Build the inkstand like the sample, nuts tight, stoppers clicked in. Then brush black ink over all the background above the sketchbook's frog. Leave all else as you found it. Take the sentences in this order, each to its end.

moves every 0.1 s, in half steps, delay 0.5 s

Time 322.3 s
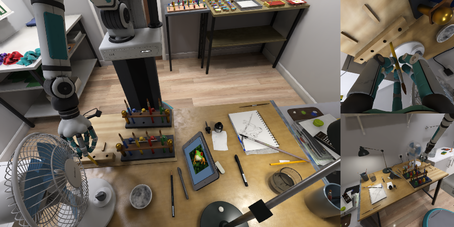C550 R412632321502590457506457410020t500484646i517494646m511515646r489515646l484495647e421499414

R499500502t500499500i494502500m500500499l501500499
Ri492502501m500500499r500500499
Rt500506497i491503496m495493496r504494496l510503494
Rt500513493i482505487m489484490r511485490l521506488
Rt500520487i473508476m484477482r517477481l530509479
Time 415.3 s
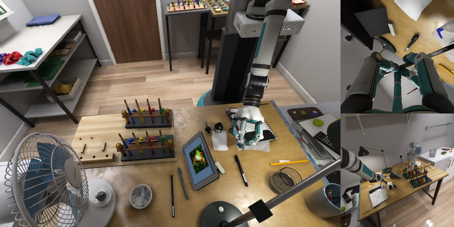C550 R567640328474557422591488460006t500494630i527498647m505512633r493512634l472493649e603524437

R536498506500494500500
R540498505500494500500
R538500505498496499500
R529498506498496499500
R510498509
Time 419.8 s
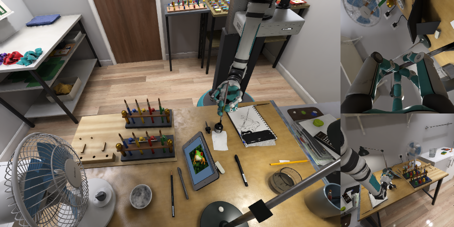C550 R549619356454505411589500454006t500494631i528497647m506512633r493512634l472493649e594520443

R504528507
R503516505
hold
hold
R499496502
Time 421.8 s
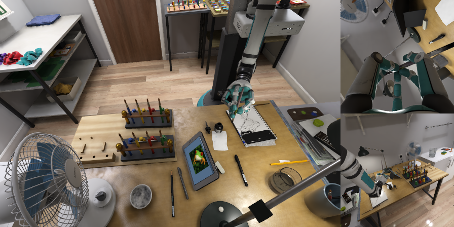C550 R562620351462519409592498461006t500494631i528497647m506512633r493512634l472493649e600515444

R579530473525490486500
R575530478520490489500
R563528483513492491500
R542526493508494494500
R521522498
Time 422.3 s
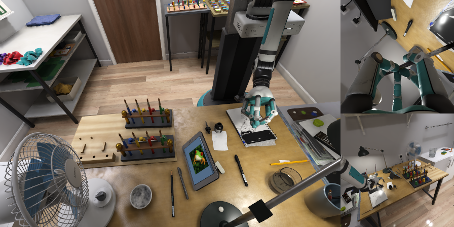C550 R583629342476545414595493470006t500494631i528497647m506512633r493512634l472493649e609511443

R506518502
R498512501
R484506499498502499500
R470500497498504499500
R459498499500506500500
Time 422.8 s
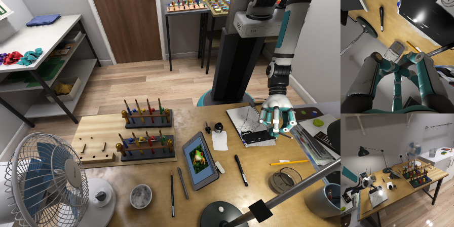C550 R600637337487558420596489476006t500494631i528497647m506512633r493512634l472493649e617513440

R457498498500506500500
R459498497500506500500
R467498499499506502500
R484498504
R503498511498500499500
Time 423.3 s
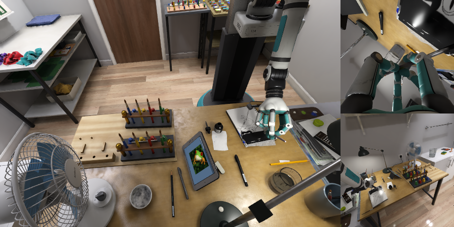C550 R596640336485558420596488474006t500494630i528498647m505512633r493512634l472493649e615516438

R518498511498498499500
R527500508500496500500
R536500506500494500500
R540498505499494502500
R538498505498494501500
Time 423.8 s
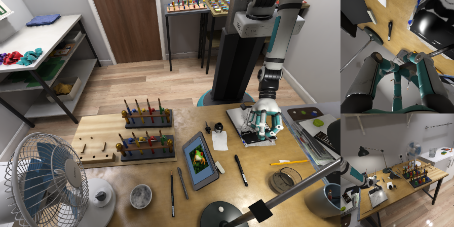C550 R588640336481558420595489470006t500494630i528498647m505512633r493512634l472493649e612517438

R529498506498494499500
R515500513
R497500518500502500500
R480500513500504500500
R468498503498504499500
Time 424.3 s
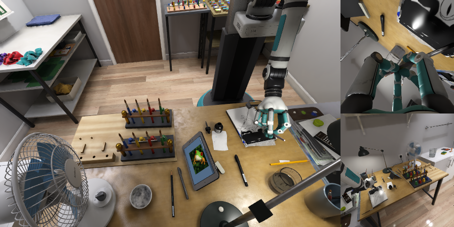C550 R597640338485558420596489474006t500494631i527497647m506512633r493512634l471493649e615516439

R464498496498506499500
R468498497
R485498502
R506498508
R518498509
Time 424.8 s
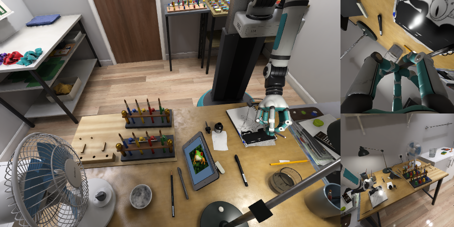C550 R598640341485558420596489474006t500494630i528498647m505512633r493512634l472493649e616514439

R518500509499498502500
R517498507499496502500
R517498505
R517498505498498499500
R515498504498498499500
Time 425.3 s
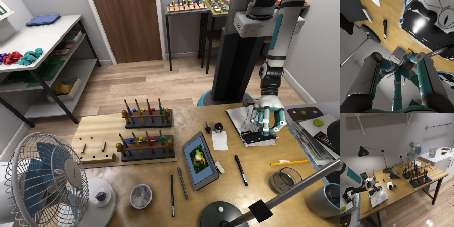C550 R594640341484558420595488472006t500494630i528497647m505512633r493512634l472493649e614515439

R507500510
R497500516
R494498521
R492498521500502500500
R487500511
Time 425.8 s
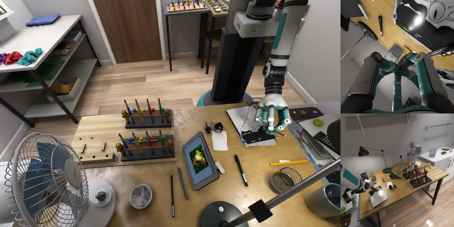C550 R599640342485557419596489475006t500494631i527497647m505512633r493512634l471493649e616514440

R481500501498502499500
R486498492498502499500
R493498488
R494498486
R489498487500502500500
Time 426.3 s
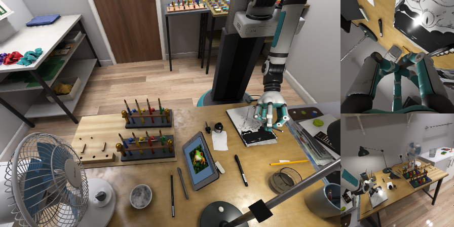C550 R598640346485558420596489474006t500494630i528498647m505512633r493512634l472493649e616512441

R486498490
R482498491498502501500
R482498491498502501500
R482498491500502500500
R484498491500502500500
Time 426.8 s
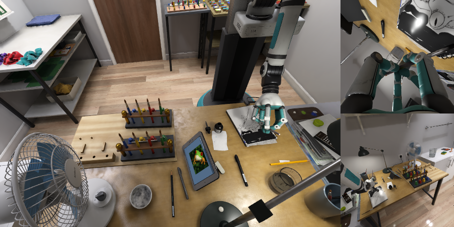C550 R595640343484558420596488473006t500494630i528498647m505512633r493512634l472493649e614514440

R486500492
R488500492500502500500
R488498492
R491498489498502501500
R494498484
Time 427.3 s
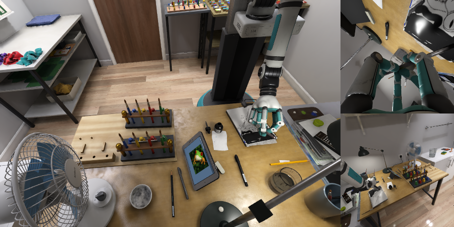C550 R590640340482558420595489471006t500494630i528498647m505512633r493512634l472493649e613515439

R497498489
hold
hold
hold
R493498496
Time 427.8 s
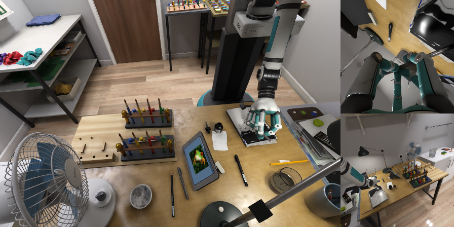C550 R588640337481557420595489469006t500494630i528498647m505512633r493512634l472493649e611517439

R486498490500502500500
R482498491
R483498495
R479498500498502499500
R477496502498504499500
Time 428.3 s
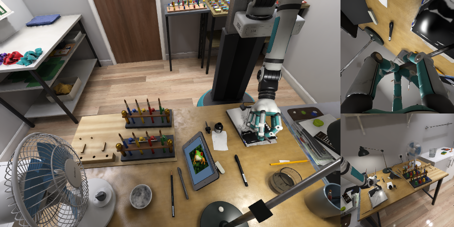C550 R587640335481557420595489469006t500494630i528498647m505512633r493512634l472493649e611518438

R485490502
R495484503499502502500
R496474507
R492466512499500502500
R478462531493500508500
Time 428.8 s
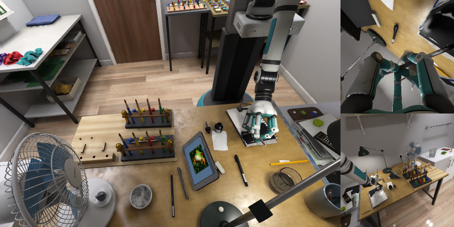C550 R582640333480557421594488467006t500494630i528498647m505512633r493512634l472493649e609519438

R469460551488500513500
R464460558487502517500
R467466557486502519500
R475478543490500514500
R482484528493502508500
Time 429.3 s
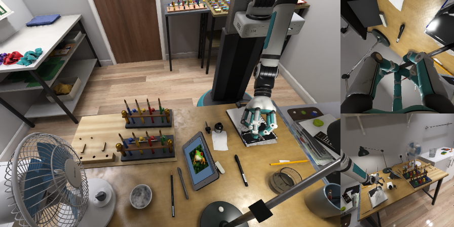C550 R579634335478556420594490466006t500494630i528498647m506512633r493512634l472493649e609515440

R490492514
hold
R499498502
hold
R498496501
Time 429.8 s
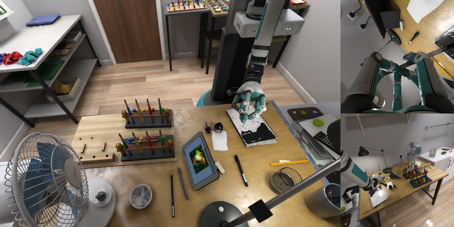C550 R571625349470544415594499466006t500494630i528498647m506512633r493512634l472493649e606508447

R489494503496502501500
R477490506491504504500
R468486511486504506500
R463480514481506509500
R461480518478508510500
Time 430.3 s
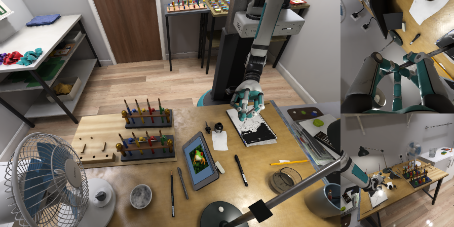C550 R570625350469543415594500466006t500494630i528498647m506512633r493512634l472493649e606508447

R461480520474508509500
R461480520474508511500
R461484520476508512500
R462490516481506509500
R466498511486506506500
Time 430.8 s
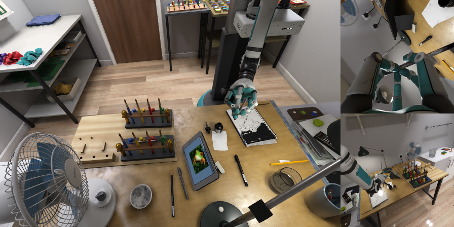C550 R562621352463530412592501462006t500494630i528498647m506512633r493512634l472493649e602509447

R476510505
R487516501498502501500
R494510500
hold
hold
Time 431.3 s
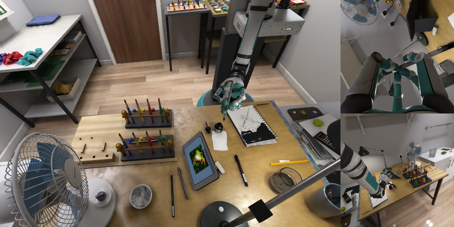C550 R551617356455508411589500455006t500494630i528498647m506512633r493512634l472493649e596516445

hold
R503512503
R505528506
R504534507
R504534507
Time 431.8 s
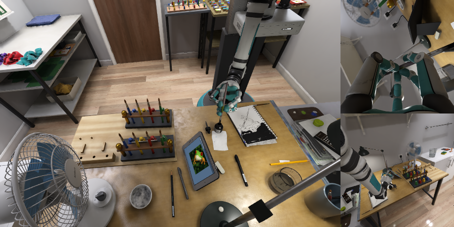C550 R548619356454505411589500454006t500494630i528498647m506512633r493512634l472493649e593520443

R504532507
R504528507
R503516505
hold
hold
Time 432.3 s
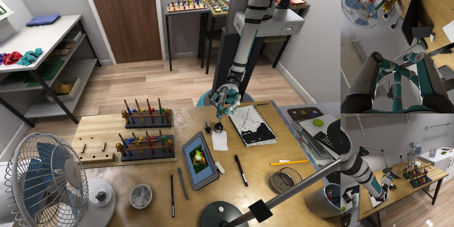C550 R549625357454505411589500454006t500494630i528498647m506512633r493512634l472493649e592524441

R499494502
R498480499
R497464497
R497448495
R497442495
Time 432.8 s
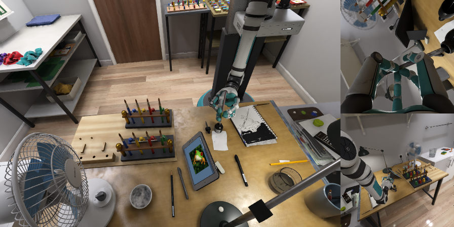C550 R550631358454505411589500454006t500494630i528498647m506512633r493512634l472493649e591529439

R510454495501498498500
R526474495504496495500
R548496491510492493500
R564514487518490489500
R571522483523488486500
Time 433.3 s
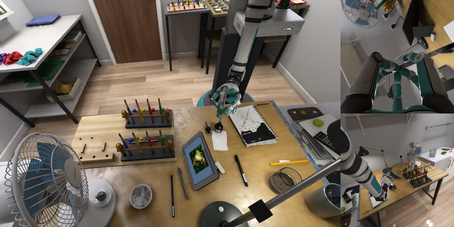C550 R549622357454505411589500454006t500494630i528498647m506512633r493512634l472493649e593524441

R573524479526488482500
R571526477528490483500
R569528478530490484500
R575530480528488483500
R578532483528488483500
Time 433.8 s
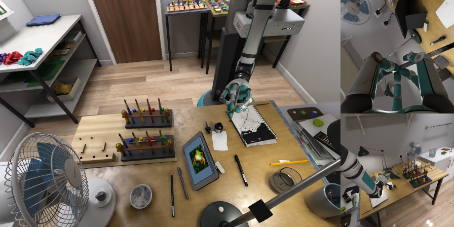C550 R561620354461518410591498460006t500494630i528498647m506512633r493512634l472493649e599515444

R577532485523490486500
R572532489518492489500
R549532497510494493500
R523526500503496497500
R508520502501498498500
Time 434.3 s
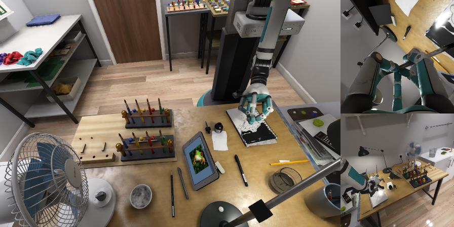C550 R582630348475546415594492468006t500494630i528498647m506512633r493512634l472493649e609510445

R501512502
R499504498
R498500493
R492500491
R489500488
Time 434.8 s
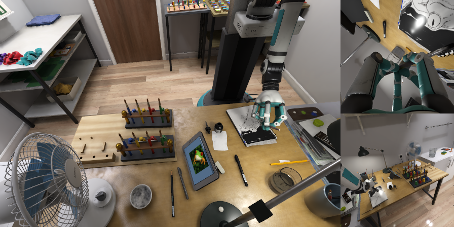C550 R596639346483557420595489472006t500494630i528498647m506512633r493512634l472493649e615511442

R484498489500502500500
R484498491
R482498491498502499500
R482498491498504499500
R484498491
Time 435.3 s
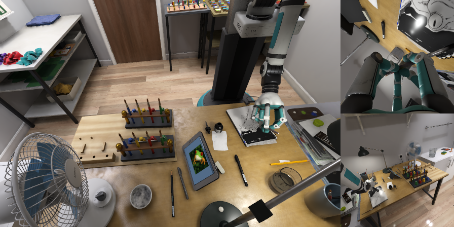C550 R595640344484558420595489472006t500494630i528498647m505512633r493512634l472493649e614513440

R486498492
R485500494499502502500
R488498492
R491498487
R492498483
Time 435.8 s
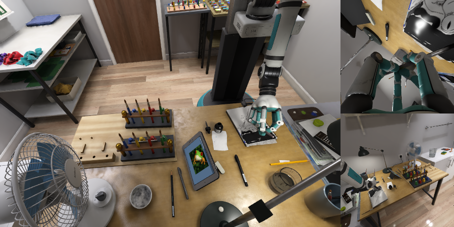C550 R590640340482558420595488470006t500494630i528498647m505512633r493512634l472493649e613515440

R492498485
R489498488498502499500
R486498492
R483498493500502500500
R480498496500502500500
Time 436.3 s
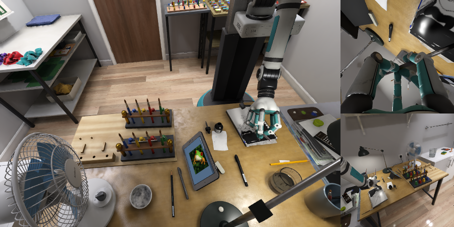C550 R587640337481558420594489469006t500494630i528498647m505512633r493512634l472493649e611517439

R479498502498504501500
R477498506498504501500
R478498510500504500500
R480498513
R483498516500502500500
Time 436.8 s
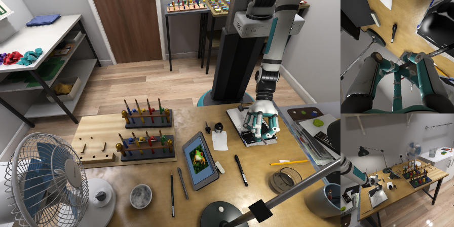C550 R584640334480558421594488468006t500494630i528498647m505512633r493512634l472493649e610518438

R485498516500504500500
R488498513
R488500505
R486498498499502502500
R487498496
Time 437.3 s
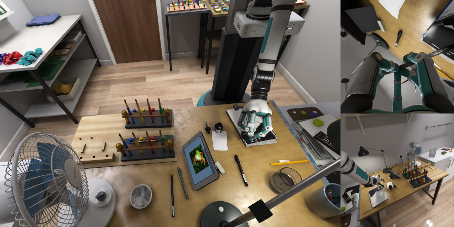C550 R578640336477557421593488465006t500494630i528498647m505512633r493512634l472493649e608519439

R487498496500502500500
R482498497
R477498500498504499500
R474498503
R476498505499504502500
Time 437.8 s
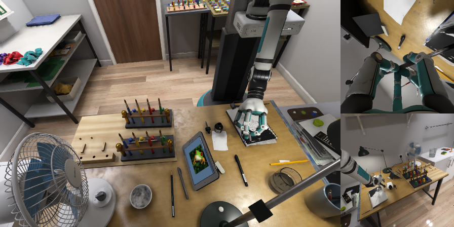C550 R574640337475557422592489462006t500494630i528498647m505512633r493512634l472493649e606518439

R484492506
R497484503
R513482499500498500500
R527486493500496500500
R540490491500494500500
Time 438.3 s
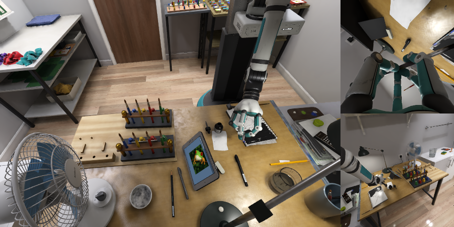C550 R568640337473557423591488460006t500494630i528498647m505512633r493512634l472493649e604519439

R546494491500492500500
R533502493
R518512497498496499500
R506514500
R500512500
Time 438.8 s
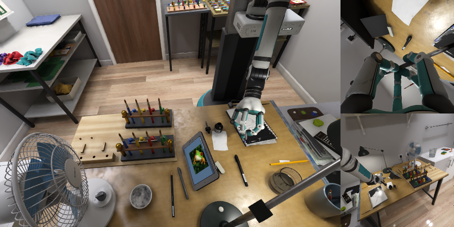C550 R571637336474557422591489461006t500494630i528498647m505512633r493512634l472493649e605517440

R490506499500502500500
R482502499
R475500499500504500500
R471498500500504500500
R473498499500504500500
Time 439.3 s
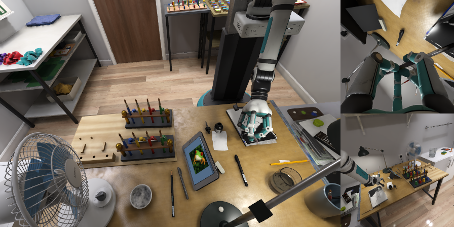C550 R577639334477557421593488465006t500494630i528498647m505512633r493512634l472493649e607519439

R479498500
R489498501
hold
hold
R492498498498502501500
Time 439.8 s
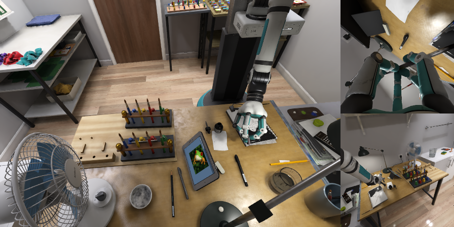C550 R572640333475558422592488462006t500494630i528498647m505512633r493512634l472493649e605520438

R485498494
R483498493500502500500
R485500494500502500500
R492498485
R500498479
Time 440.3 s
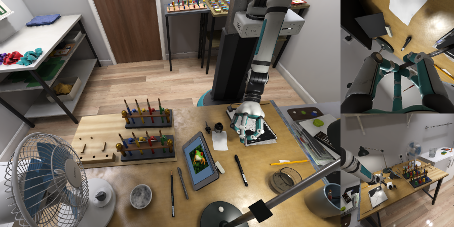C550 R569640333474558422591488461006t500494630i528498647m505512633r493512634l472493649e604521438

R503498474
R501498473499498502500
R503498474
R505498474498498499500
R505498474498498499500
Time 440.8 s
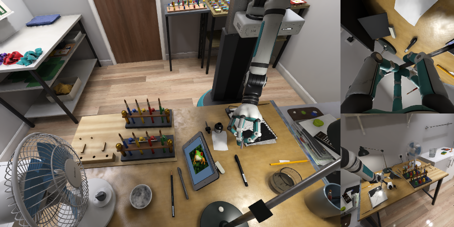C550 R566640330473557423591488460006t500494630i528498647m505512633r493512634l472493649e603523437

R506498479
R504490487
R503484497498498499500
R513484506
R528490512500496500500
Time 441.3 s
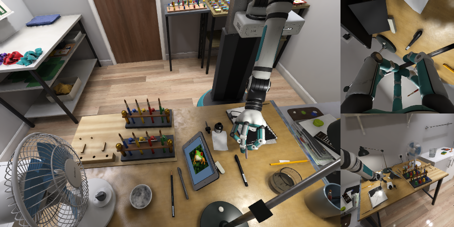C550 R567640322474557422591488461006t500494630i528498647m505512633r493512634l472493649e604527435

R549490516500494500500
R563488518499492502500
R567490521500490500500
R563496520500490500500
R542506514500494500500
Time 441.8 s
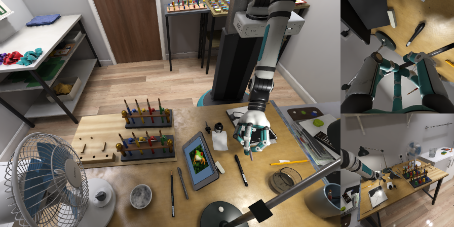C550 R570638320476557422592488463006t500494630i528498647m505512633r493512634l472493649e605527435

R521514508
R507518504
R499514502
R490506499
R484500499
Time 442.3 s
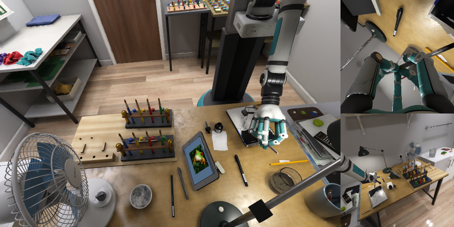C550 R587637325481557420595489470006t500494630i528498647m505512633r493512634l472493649e611521436

R480500498500502500500
R482500499
R497498495
R511496491
R500498492
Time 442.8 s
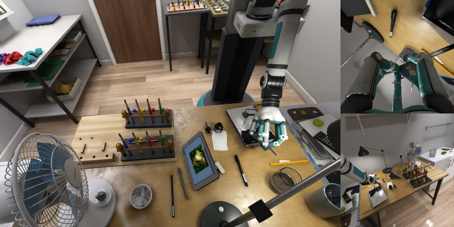C550 R587640325482557420595489470006t500494630i528498647m505512633r493512634l472493649e612523435

R480498496500502500500
R468498497498504499500
R461498497498506499500
R459500497500506500500
R459498497499504502500
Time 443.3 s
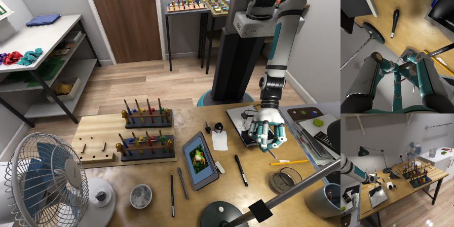C550 R586640323481557420595489469006t500494630i528498647m505512633r493512634l472493649e611524435

R463498498499504502500
R471496498500504500500
R485490500
R495484503
R498476506498500501500
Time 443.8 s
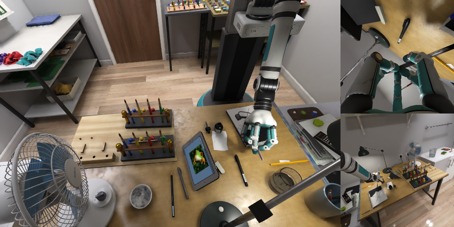C550 R576640322478558421593488465006t500494630i528498647m505512633r493512634l472493649e608526434

R499470512
R494468534499502504500
R490470557496500507500
R490470576492498512500
R490472585492500514500
